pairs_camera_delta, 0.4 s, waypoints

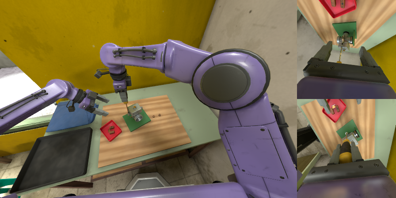R -124 -11 510, 0 67 74, -15 -73 67, 30. L -240 45 559, 63 42 66, -21 -72 66, 85. Base. Camera 641, 0 -67 -74

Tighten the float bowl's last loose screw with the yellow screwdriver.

R: position x=-1 y=-4 z=-2 rotation rx=+0.4 ry=-25.1 rz=-27.7 grip=-30 | L: position x=+0 y=+0 z=+0
